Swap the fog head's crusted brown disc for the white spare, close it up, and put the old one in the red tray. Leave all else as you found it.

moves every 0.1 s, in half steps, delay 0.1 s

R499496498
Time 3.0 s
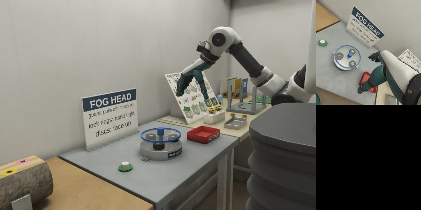C513 R531538467500600499422501563096t515488623i521606624m504606625r487607622l472604602e610539445

hold
Ri501500500r500489501l500498501
Ri502500500m501500500r500458494l502476507
Ri502500500m502500500r502437467l506446496
R499498496m502500500r503451448l507440468
Rr502479458l505463455
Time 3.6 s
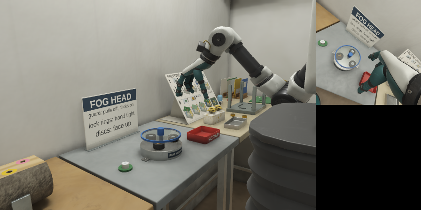C513 R531538467500600499422501563096t515488623i523605624m506606625r489542589l477548596e610539445

Rl501490466
Rl500501485
Rt500501500i500499500m500499500r500501495l500502494
R497502495490502503500t500512501i500485501m500488500
R493510489473508507500
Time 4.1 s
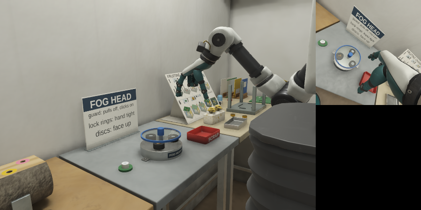C513 R531538467500600498422501563095t515492624i523600625m506603625r490540567l478539560e610539445

R491516488459512511500t500514501i501488500m500488500
R491516488452516513500t500512500i501489500m500488500
R491512488446520514500t500513500i500488500m500488500
R491506490442524515500t500513500i500488500m500488500
R490498492436526517500t500510500i500495500m500489500
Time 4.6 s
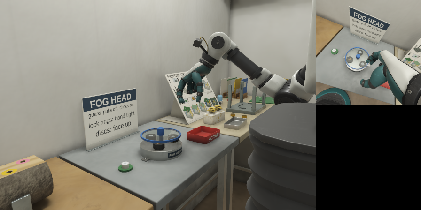C513 R528542463486590459431521569053t515513624i524579625m506582625r490540566l478539560e615537448

R489488497430530517500t500503500i500496500m500495500
R488476503426536518500t500502500m500496500
R489466511427538520500t500504499i500496499m500497499
R488458518427540521500t501521495i499489498m500489497r500500498l501500498
R488452524427538521500t500508499i500496500m500496499r500500499l500500499
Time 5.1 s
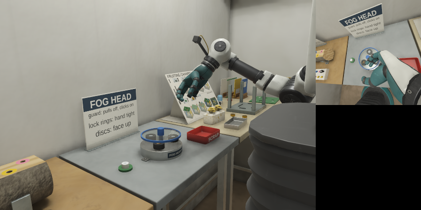C513 R524535464456548424446553565032t515524623i524571624m506571624r490540566l479540559e620535450

R487444530427538521500t500495501i500504501m500503501r500500501l500499500
R487438539430538523500r500500501
R489432544430540525500
R492430550429538527500i500501500
R495428553427538530500
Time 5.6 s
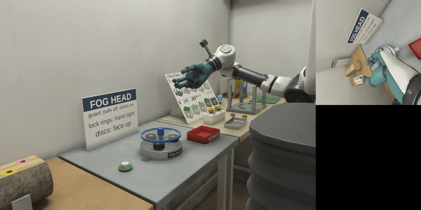C513 R520518475428490432450576541040t515520624i524574625m506574625r490540566l478539559e624534450

R498428556427536530500
R503430557428534532500
R505430559428532534500
R511434557428532534500
R515440556428530534500
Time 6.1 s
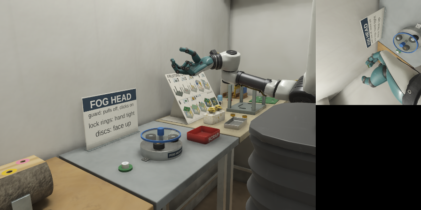C513 R521499492424440477437577508040t515520624i524574625m506574625r490540566l478539559e627536448

R521448555429528536500
R522454552427526538500
R527462549427524538500
R528472544427522538500
R531484539427520536500
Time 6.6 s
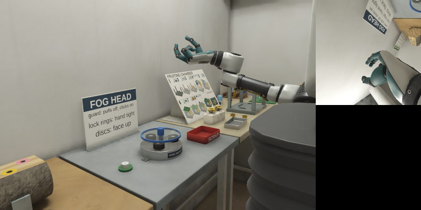C513 R528489508446423536416551483040t515520624i524574625m506574625r490540566l478539559e628540443

R532494535425518537500
R532504529425516537500
R533514522423516537500
R531524515424516535500
R529532509424516535500
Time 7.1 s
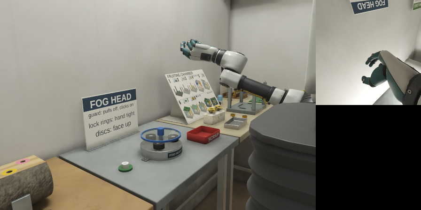C513 R538492517475452584403508476040t515520624i524574625m506574625r490540566l478539559e628545437

R525540500424514535500
R523548494422514533500
R524558488421514531500
R522562482423516531500
R520568476421516531500
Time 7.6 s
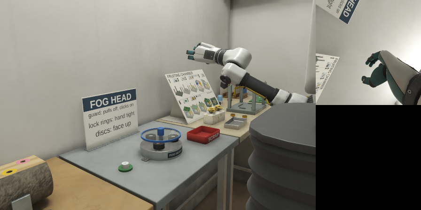C513 R545508516492510599405471495040t515520624i524574625m506574625r490540566l478539559e626549430

R519572470421518529500
R518576466422520527500
R517578462424522524500
R514576461424526524500
R516574460423530522500
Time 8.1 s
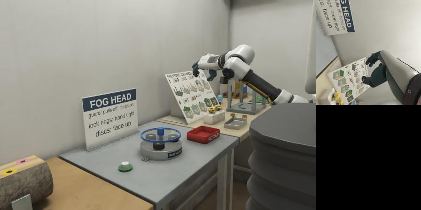C513 R550530507498568573416459536040t515520624i524574625m506574625r490540566l478539559e623551426

R515570463427532520500
R515566465434534516500
R513556470443534513500
R513546472451532509500
R512536476458528507500
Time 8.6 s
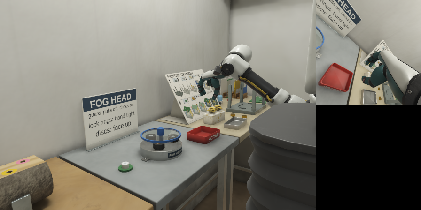C513 R553547498500596528437478574040t515520624i524574625m506574625r490540566l478539559e620551427

R511530478464526505500
R509526481468526504500
R510522483469524502500
R507514486478518502500
R504506493
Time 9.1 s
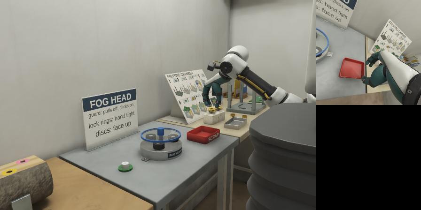C513 R556554493500600501454499589040t515520624i524574625m506574625r490540566l478539559e620550429

hold
hold
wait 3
R497496497
R497494495
hold
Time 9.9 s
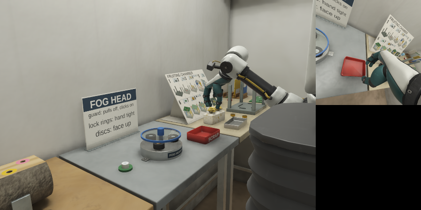C513 R556554492499600500455499589040t515520624i524574625m506574625r490540566l478539559e619550429

hold
hold
B500500501
B500500510
B500500524
R498498499 B500500541
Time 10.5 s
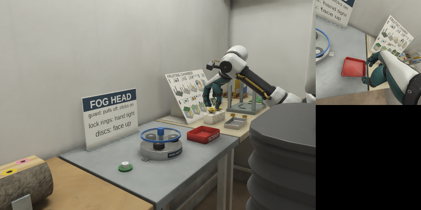C513 R554554492499600500453499588040t515520624i524574625m506574625r490540566l478539559e617550430

B500500555
B500500567
B500500573
B500500574
B500500572
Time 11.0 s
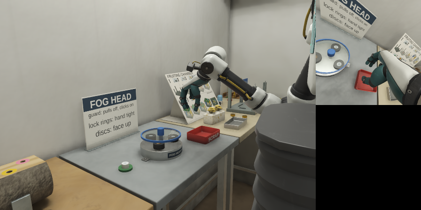C513 R525554482499600500436499577040t515520624i524574625m506574625r490540566l478539559e599550435

B500500565
B500500554
B500500540
B500500523
hold
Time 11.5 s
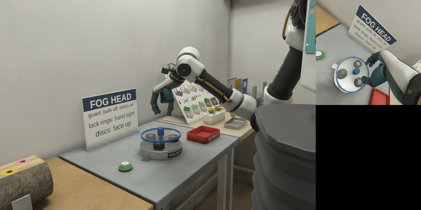C513 R501554467500600500422500563040t515520624i524574625m506574625r490540566l478539559e585550436

hold
hold
hold
hold
R499516498
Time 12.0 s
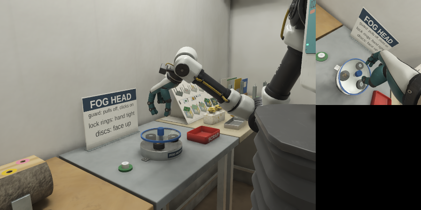C513 R501554467499600500422499562040t515520624i524574625m506574625r490540566l478539559e585550436

R501536498
R503552497499500498500
R501552498
R501550498
R499546498
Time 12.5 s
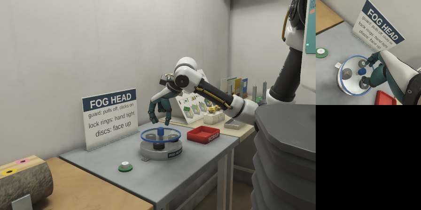C513 R501565467500600500422500562040t515520624i524574625m506574625r490540566l478539559e589553432

R499534498
R499520498
R499508498
hold
hold
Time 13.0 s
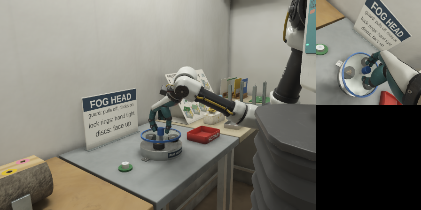C513 R501571467500600500422500562040t515520624i524574625m506574625r490540566l478539559e591554430

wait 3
R499500498
R499504498
R501508498
R501510498
R499510498
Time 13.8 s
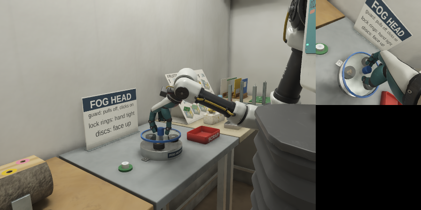C513 R501572467500600500422500562040t515519624i524574625m506574625r490540566l478539559e591554429

R499496498
hold
hold
hold
hold
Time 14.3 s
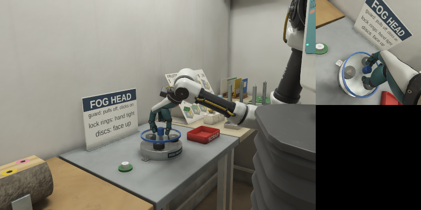C513 R501572467500600500422500562040t515519624i524574625m506574625r490540566l478539559e591554429

hold
Rt500505500i500495500m500496500
R499494496m500495500
Ri500495500m500495500
Rt500503500i500495500m500495500
Rt500503500i500495500m500495500
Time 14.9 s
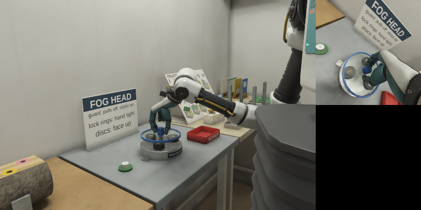C513 R501572467500600500422500562029t515524624i524568625m506568625r490540566l478539559e591554429

Rt500503500i500495500m500495500
Rt500504500i500497500m501500500
R501498498t500504500i500501500m500501500
Rt500504500i500501500
Rt500499500i500498500m500499500
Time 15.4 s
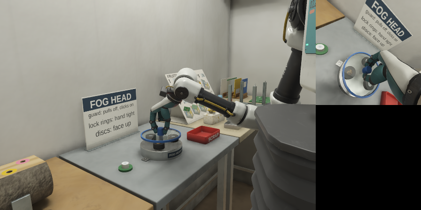C513 R501572467500600500422500562023t516529624i524566626m506567626r490540566l478539559e591554429

Rt501512496i499490497m500492497r500500499l501501499
Rt502525491i498485495m500486495r500500497l501501498
Rt503532486i497481493m499483492l501500497
Rt503533484m499484492r500500497l501500497
Rt503534484i497481493m499483492r500500497
Ri497480493r500500497l500500498
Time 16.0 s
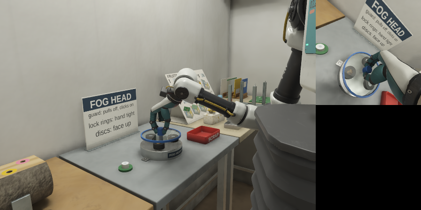C513 R501572466500600500422500562017t516532623i524564625m506564625r490540562l479539556e591554429

Rr500500497l500500498
Rl500500498
Rr500501497l500501498
hold
R499492498
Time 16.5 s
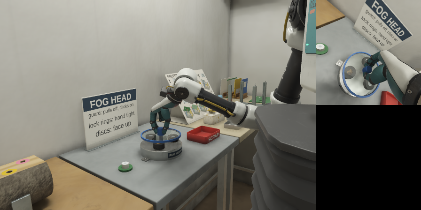C513 R501572467500600500422500562017t516532623i525563625m506564625r490540558l479540553e591554429

R499486498r500501499l500501499
R499478498
R501470498
R501460498i496480492r499501499l500501499
R503462497
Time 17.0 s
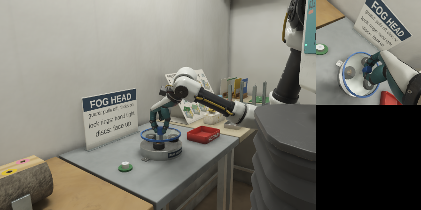C513 R501569467500600500422500562016t515532624i525562625m506564625r490542557l478541551e590553431

R499466498
R499468498
R499478498t505534483r500501499
hold
hold
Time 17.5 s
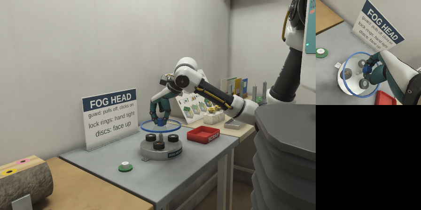C513 R501562467500600500422500562016t515532623i525562625m506564625r490543556l478542551e588552433

R498496517500504500500t505532485i496482493m500484493
R499496542500510500500t504529488i496484494m500486494
R497496575500518500500t504526490i496485495m499487495
R497498598500522500500t503525490i497486495m499488495
R497498615500526500500t503524491i498487495m500489496
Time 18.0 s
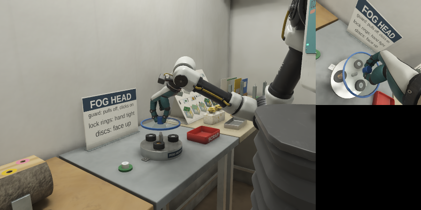C513 R501562477500600500427500568017t515532624i524563626m506564625r490543556l478542551e589547443

R500500616502526501500t503523491
R499510614502526501500t503522492m500490496
R498524608502526499500i498488496
R498550594500526500500t503521492
R498572577502526501500
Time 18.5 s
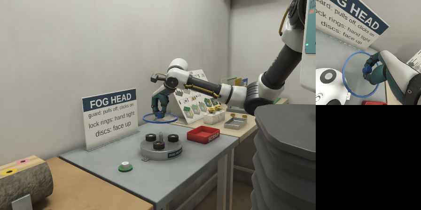C513 R500566505500600499444501583017t515531624i524563625m506564625r490543556l478542551e584539452

R500586546502524501500t503521493
R499582519502520499500
R501566502502516499500
R501548496502510499500
R501532496
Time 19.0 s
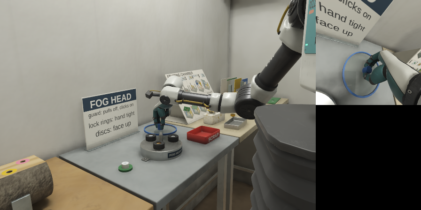C513 R500585514500600500459500591018t515531624i525563625m506564625r490543556l478542551e577542446

R501520496
R501508498
hold
hold
Rt502511497i498494498m500495498
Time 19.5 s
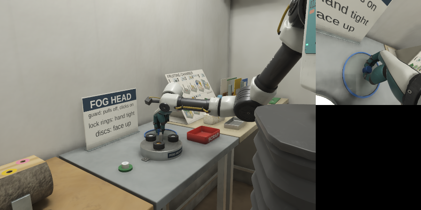C513 R500589514500600500460500592017t515531624i525563625m506564625r490543556l478542551e577543445

Rt500499500i500499500m500499500
Rt500498500i500502500m500502500
R501496498t500496500i500504500m500504500
R501480498t500490500i500511500m500511500r500499502l500499501
R501458496t500484500i500516500m500516500r500498506l501497503
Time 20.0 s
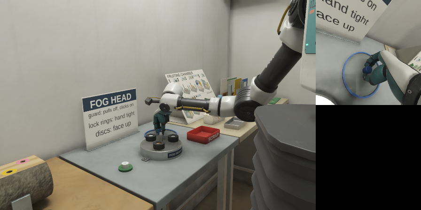C513 R500588514500600500460500592029t515525624i525569626m506570625r490543556l478542551e577543446

R499428490t500488500i499512500m500511500r500499504l500499504
R500410477m500504500r500497504l500499503
R499404457r500498504l501499505
R500416432500502500500
R498440407l501500504
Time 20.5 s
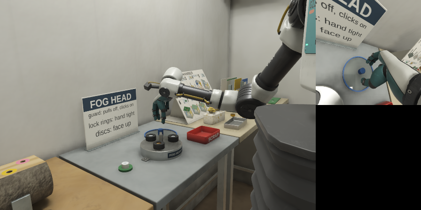C513 R500569507500600501460499592052t515513624i524580626m506580625r490539564l479539558e580542448

R498464393r500501502
R497484387l500500501
R498494383
R496498383
R498502383r500500501
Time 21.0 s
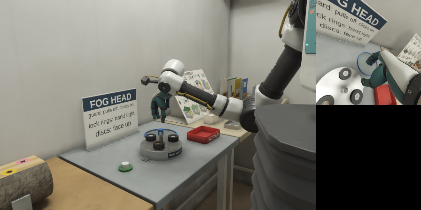C513 R500565480500600501461499592052t515513624i524580626m506580625r490540565l479539560e577551430

R498508385
R497516389
R498534405
R499550428
R501558458
